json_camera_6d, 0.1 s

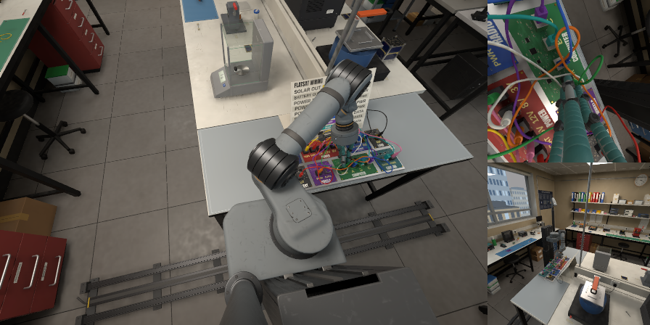R 469 -1 892, 32 73 61, 47 44 -77, 15. Base. Camera 1709, 0 -46 -89
{"arm": {"position": [0.469, -0.001, 0.892], "rotation": [0.822, -0.533, 0.203, 0.471, 0.435, -0.767], "gripper": 0.015}, "base": [0.000, 0.000, 0.000]}

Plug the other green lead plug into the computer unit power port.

{"arm": {"position": [0.469, -0.001, 0.891], "rotation": [0.822, -0.533, 0.203, 0.471, 0.435, -0.767], "gripper": 0.030}, "base": [0.000, 0.000, 0.000]}
